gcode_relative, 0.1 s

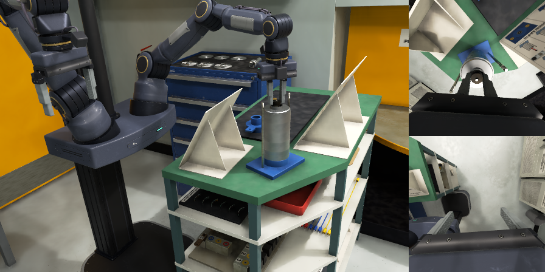R 343 -402 1217, 0 0 -100, 0 -100 0, 110. L 629 123 1086, 0 0 -100, 73 68 0, 27. Base. Camera 1024 -864 1453, -52 75 -42, 84 54 -7

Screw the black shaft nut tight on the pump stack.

T2 G91 G1 X0.1 Y-0.9 Z0.0 A0.0 B0.1 C-12.2 S0.0
